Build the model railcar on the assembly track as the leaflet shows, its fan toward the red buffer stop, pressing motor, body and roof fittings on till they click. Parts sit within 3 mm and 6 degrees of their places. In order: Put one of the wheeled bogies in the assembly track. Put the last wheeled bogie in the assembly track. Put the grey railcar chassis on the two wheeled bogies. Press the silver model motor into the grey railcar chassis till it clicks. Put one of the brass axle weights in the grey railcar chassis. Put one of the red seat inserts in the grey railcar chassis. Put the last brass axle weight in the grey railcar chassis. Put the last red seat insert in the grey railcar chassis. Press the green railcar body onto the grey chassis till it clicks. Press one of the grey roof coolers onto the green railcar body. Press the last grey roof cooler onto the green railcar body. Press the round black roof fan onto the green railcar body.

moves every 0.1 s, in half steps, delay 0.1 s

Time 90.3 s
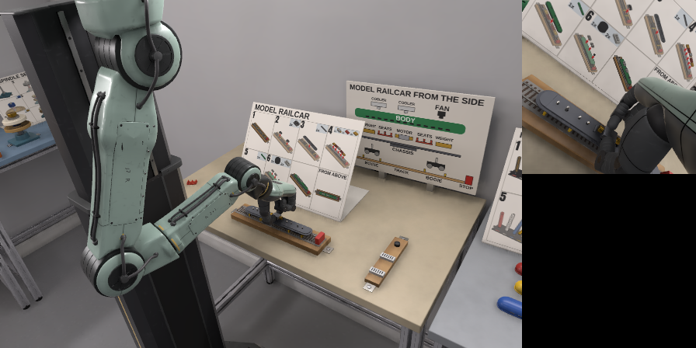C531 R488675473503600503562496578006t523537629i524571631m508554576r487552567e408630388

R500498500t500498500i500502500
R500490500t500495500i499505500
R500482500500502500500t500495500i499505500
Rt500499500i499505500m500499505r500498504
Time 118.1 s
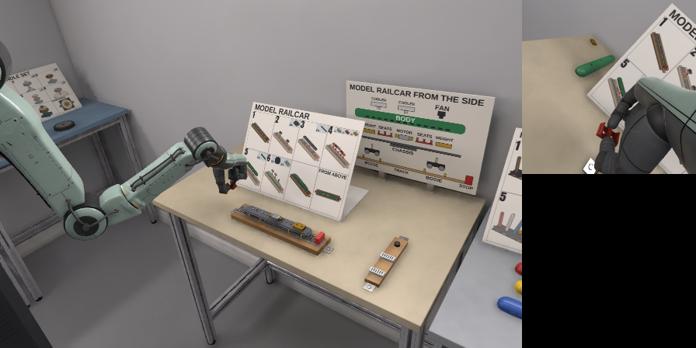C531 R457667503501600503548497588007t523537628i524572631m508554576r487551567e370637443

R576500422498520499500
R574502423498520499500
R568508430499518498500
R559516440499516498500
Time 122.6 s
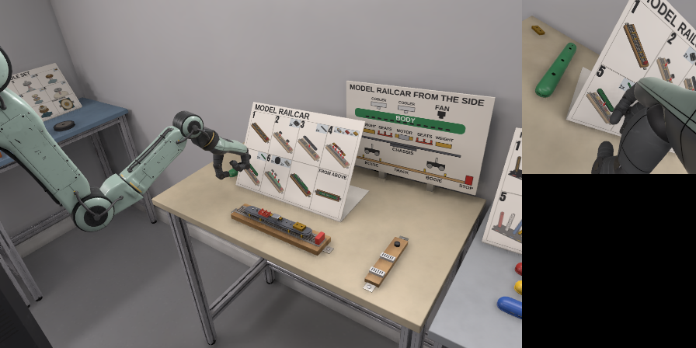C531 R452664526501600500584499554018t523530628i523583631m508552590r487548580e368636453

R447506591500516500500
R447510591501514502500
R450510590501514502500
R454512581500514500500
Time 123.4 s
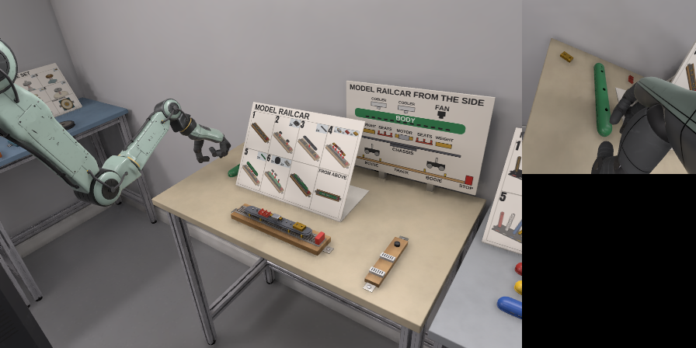C531 R432669560500600500594500535019t523530628i523583631m508552590r487548580e368632471

hold
hold
hold
B501500500
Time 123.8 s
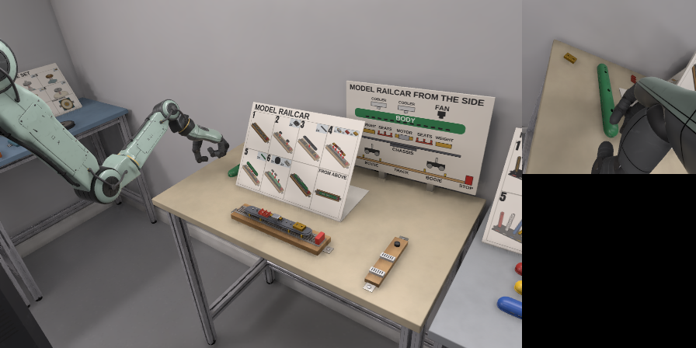C531 R431669561500600500594500534019t523530628i523583631m508552590r487548580e368632471

B508500500
B520500500
B533500500
B543500500
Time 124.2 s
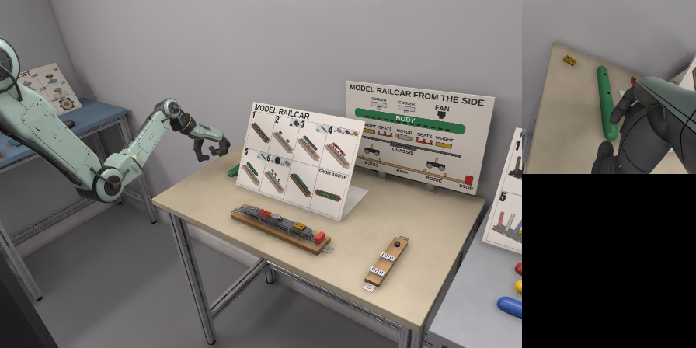C531 R434669565501600501594499534019t523530628i523583631m508552590r487548580e373632477

B548500501
B547500501
B542500500
B532500500
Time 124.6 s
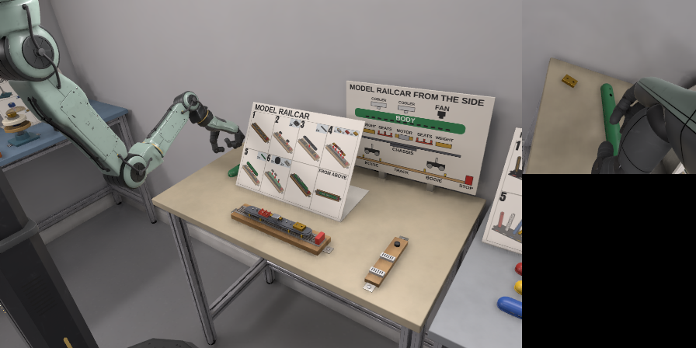C531 R448670582500600500594500535019t523530628i523583631m508552590r487548580e386632493

R499498498 B518500500
R499498498500500500500
hold
hold
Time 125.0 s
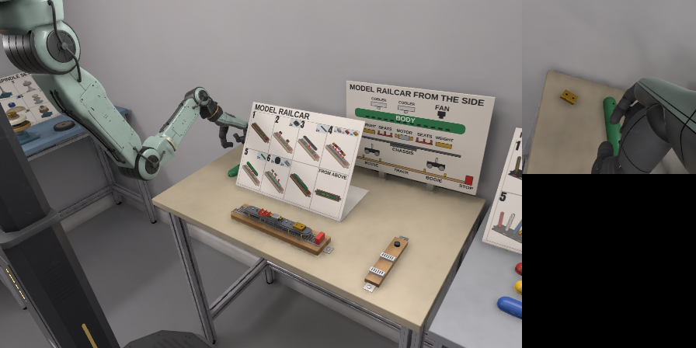C531 R452670588500600500594500535019t523530628i523583631m508552590r487548580e389631497

hold
R501502502
hold
hold
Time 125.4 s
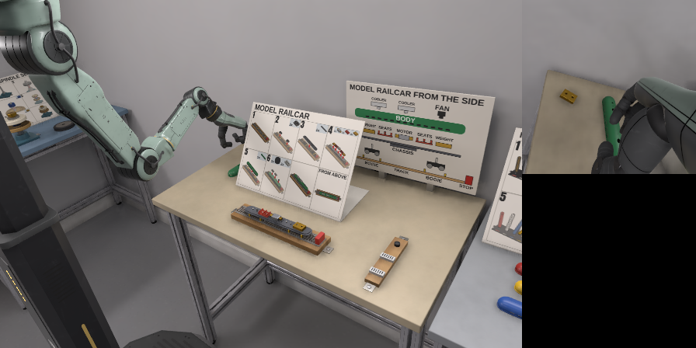C531 R452670587500600500594500535019t523530628i523583631m508552590r487548580e389631497

hold
R505504520501498498500
R512510545501496498500
R516516569501492498500
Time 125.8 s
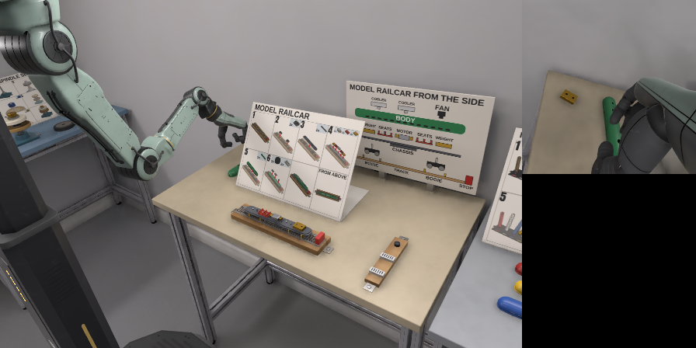C531 R452670590501600500593499535019t523530628i523583631m508552590r487548580e390630500

R518518582503492497500
R519516580504492495500
R516516569504492495500
R511518549503494497500
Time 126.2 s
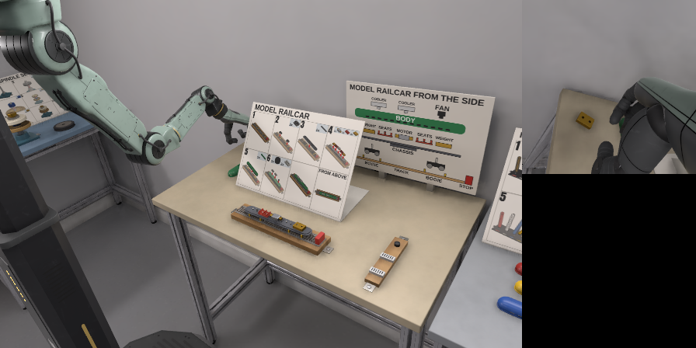C531 R456674607503600501591497541019t523530628i523583631m508552590r487548580e394622513

R508518531
R504512514
hold
hold
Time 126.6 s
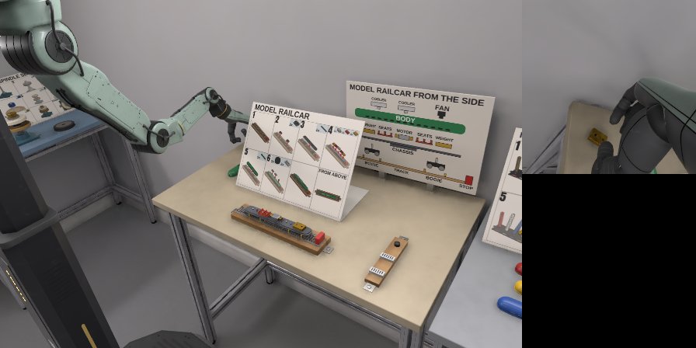C531 R458677613504600502590496543019t523530628i523583631m508552590r487548580e396620516

hold
R505514504500498500500
R510530509
R509536507
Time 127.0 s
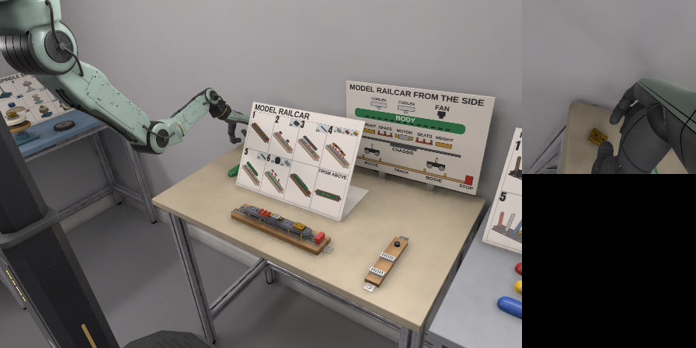C531 R459679613504600502590496543019t523530628i523583631m508552590r487548580e396619517

R503532503
R501524498
R501516498
hold
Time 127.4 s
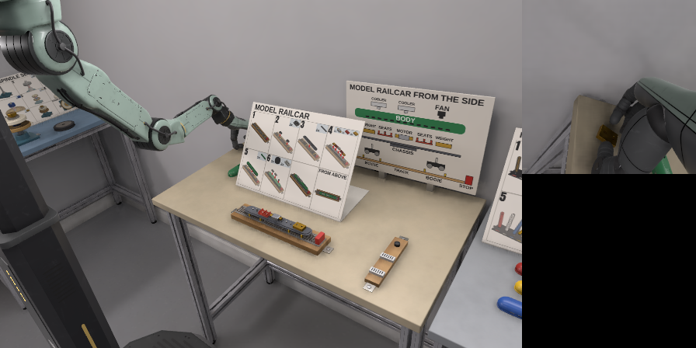C531 R459686614504600502590496544019t523530628i523583631m508552590r487548580e397618518

R500502500
hold
hold
Rt500501501i500498500
R500500500500498500500t499505501i500495500
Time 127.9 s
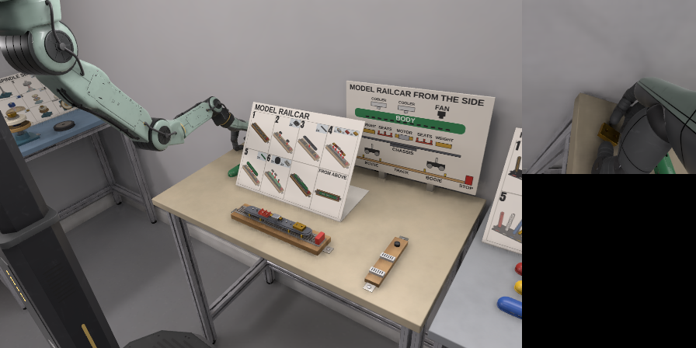C531 R459686614504600502590496543018t523530629i523582631m508552590r487548580e397618518

Ri500495500
Rt500504500i501495500
R500502500500502500500i501495500
Ri500495500
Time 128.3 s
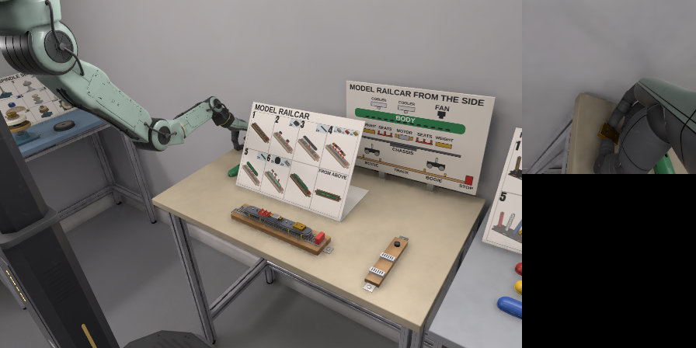C531 R459686614504600502590496544010t522535629i524576631m508552590r487548580e397618518

Rt500502500i500495500
Rt500503500i500499500
Rt500500499i500498499m500500499
Rt501502498i501496498m500500497r500500497
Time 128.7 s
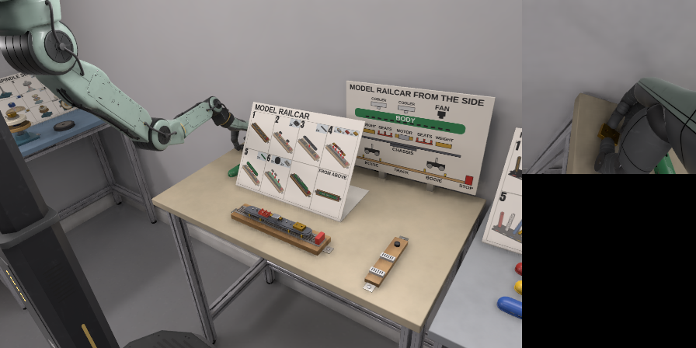C531 R459686614504600502590496544007t522536629i524574631m508552590r487548580e397618518

Rt501503498i501495497m500499496r500500496
R500498500m500500496
R500494500t500505499i501495498m500500496r500500497
R500490500m500500496r500500497
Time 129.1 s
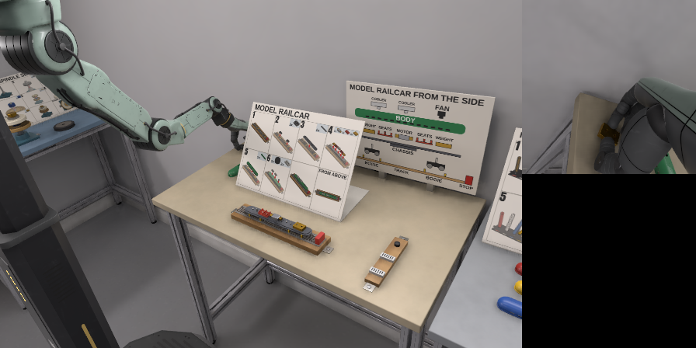C531 R459686614504600502590496544007t523537628i524572630m508552584r487549575e397618518

R500484500m500500496r500500497
R500482500m500500496r500501497
R502488501m500500496r500501497
hold
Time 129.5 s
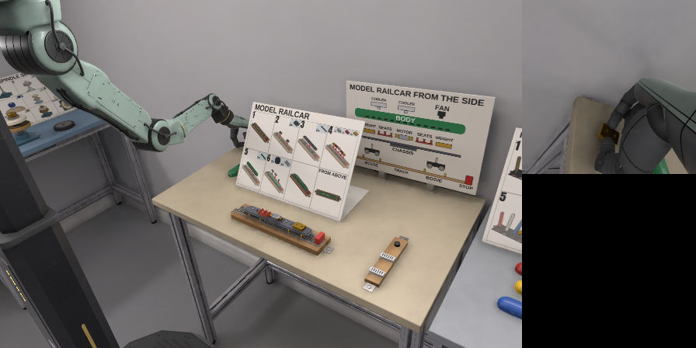C531 R459683614504600502590496543006t522537629i524572630m508552579r487549571e397619517

R500498500m500501497r500501497
hold
R501498498
R503488490500496500500m500501499r500502498
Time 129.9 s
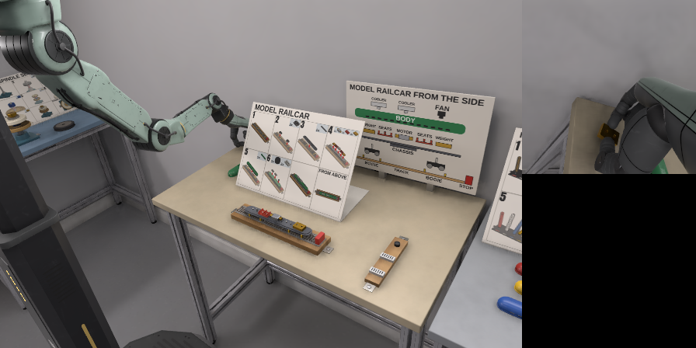C531 R459683614504600502590496544007t522537629i524572630m508553576r487550569e397619517

R504480480500492500500
R508486465500486500500
R509496455500484500500
R509500461500486500500
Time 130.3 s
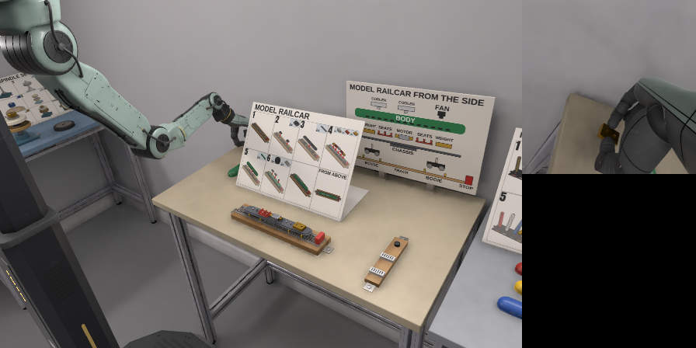C531 R461680606504600502585495553007t522537629i524572630m508554576r487552567e396624509

R505500474500490500500
R504500487500494500500
hold
hold
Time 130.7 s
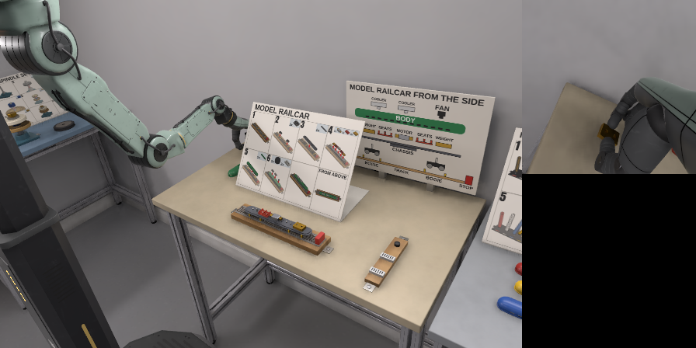C531 R462680603504600503583495556007t522537629i524572630m508554576r487552567e396626505

hold
B496500500
B487500500
B477500500
B476500501
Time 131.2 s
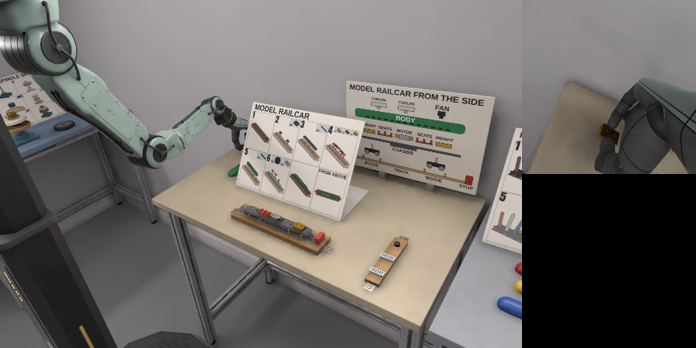C531 R460681601504600502583496556007t522537629i524572630m508554576r487552567e392626501

B485500501
hold
hold
hold
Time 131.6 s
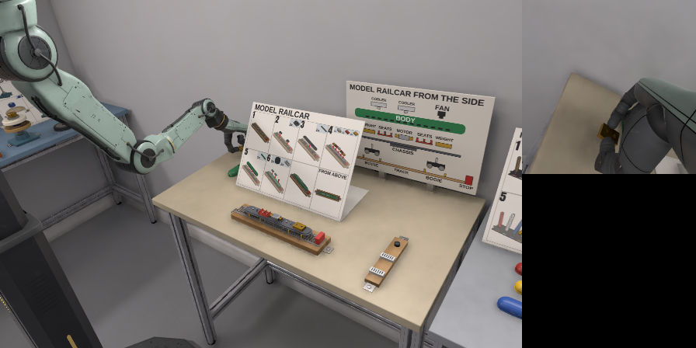C531 R455680596504600503583495556007t522537629i524572630m508554576r487552567e390626498

hold
hold
R497496497
hold
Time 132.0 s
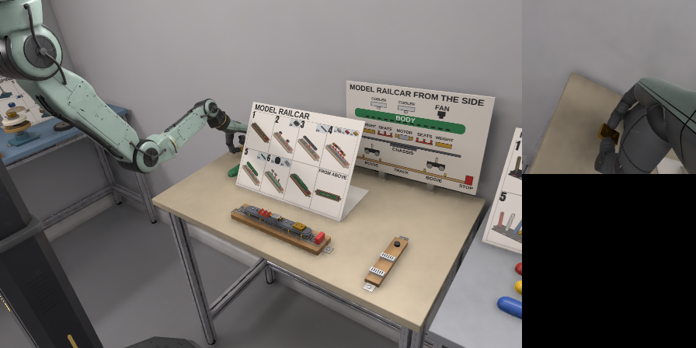C531 R455680596504600503583495556007t522537629i524572630m508554576r487552567e390626498

hold
hold
hold
B505500500
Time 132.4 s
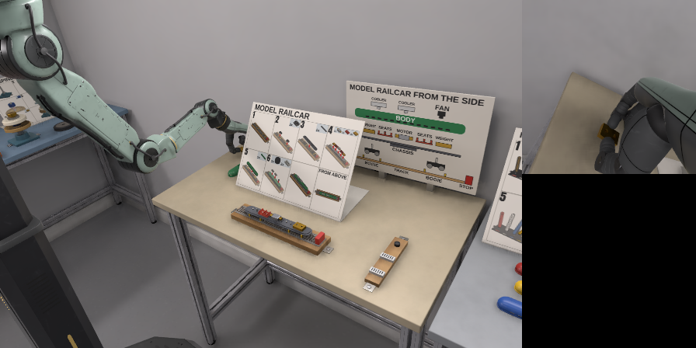C531 R456680597504600503583495556007t522537629i524572630m508554576r487552567e390626499

B515500500
B523500499
B520500499
B510500500
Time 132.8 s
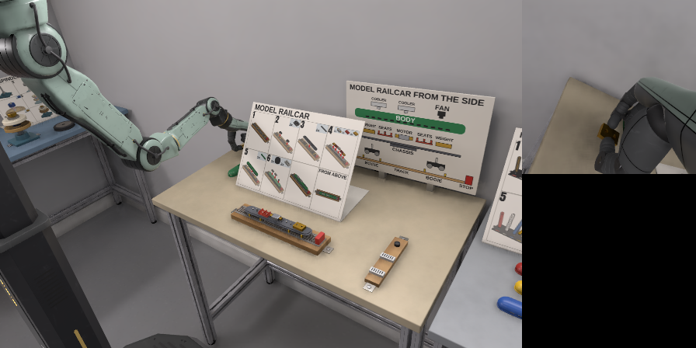C531 R460680602504600503583495556007t522537629i524572630m508554576r487552567e395626504

hold
hold
hold
hold
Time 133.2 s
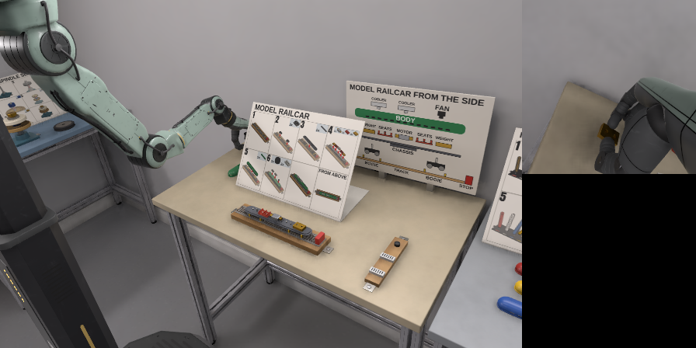C531 R460679602504600503583495556007t522537629i524572630m508554576r487552567e395626505

hold
hold
hold
hold
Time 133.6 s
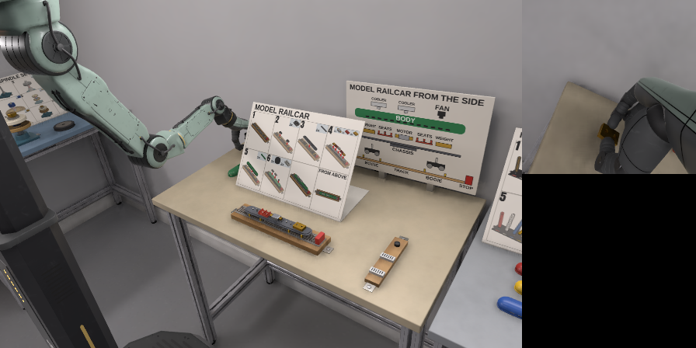C531 R461680603504600503583495556007t522537629i524572630m508554576r487552567e395626505

hold
Rt501505498i500496499 B499500500
B491500499
B481500498
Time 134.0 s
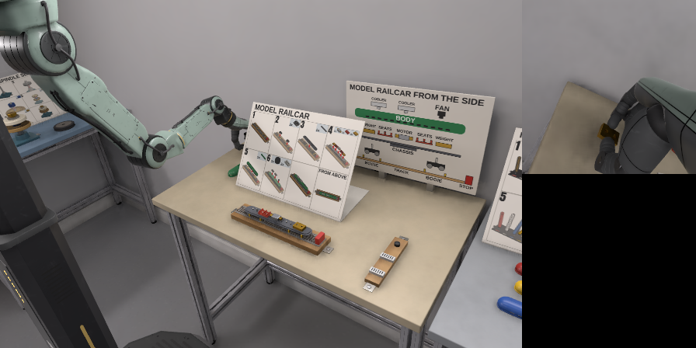C531 R461680603504600503583495556007t522537629i524572631m508554576r487552567e394626504

Rt501506498i501494498 B477500497
B482500498
hold
hold
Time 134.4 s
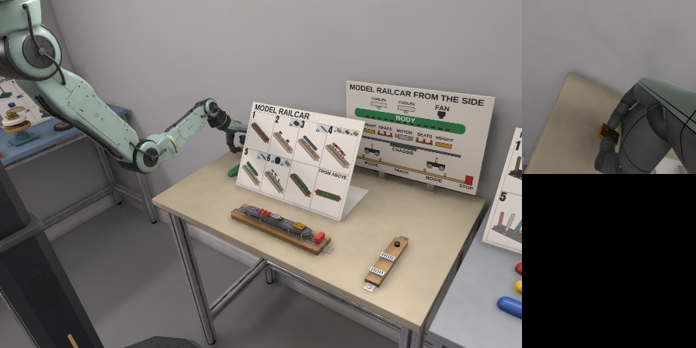C531 R456679594504600503583495556007t522537629i524572631m508554576r487552567e390626498

hold
hold
hold
hold
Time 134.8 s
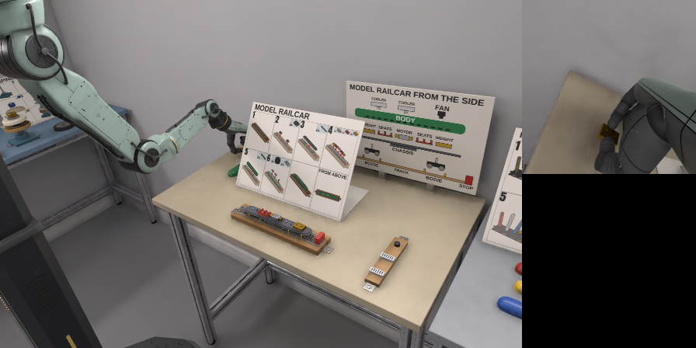C531 R457680596504600502583495556007t522537629i524572631m508554576r487552567e390626498

hold
hold
hold
hold
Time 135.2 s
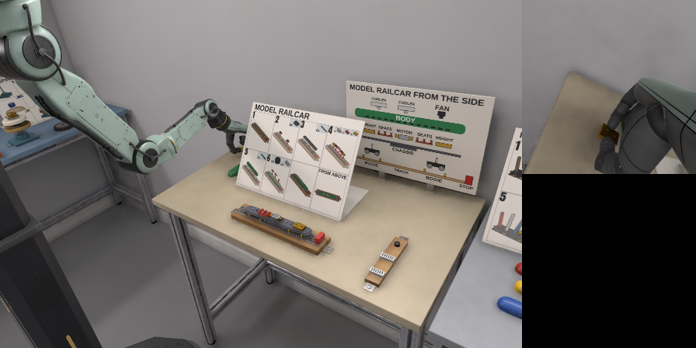C531 R457680596504600503583495556007t522537629i524572631m508554576r487552567e390626498

B503500500
B512500500
B521500500
B522500499
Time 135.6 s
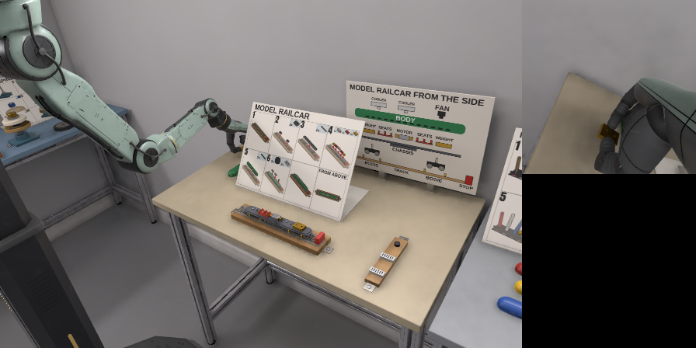C531 R458679597504600503583495556007t522537629i524572631m508554576r487552567e393626502

B514500499
hold
hold
hold
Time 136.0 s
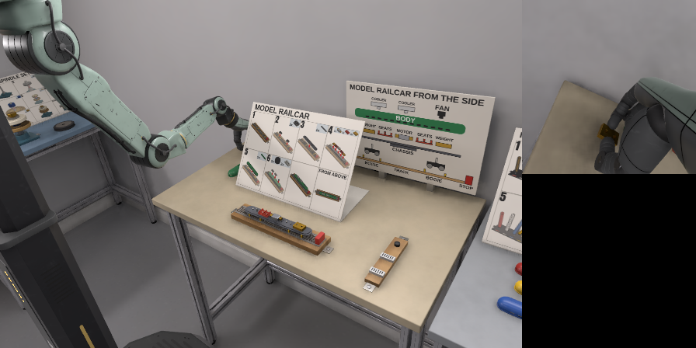C531 R462680602504600502583496555007t522537629i524572631m508554576r487552567e396626505

hold
hold
hold
hold
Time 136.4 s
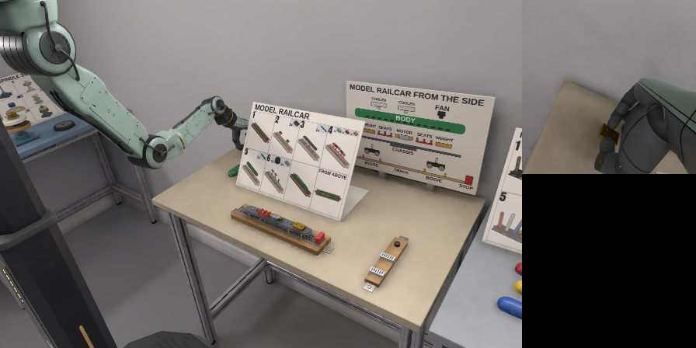C531 R462681602504600502583495555007t522537629i524572631m508554576r487552567e396626504

hold
hold
hold
B495500500
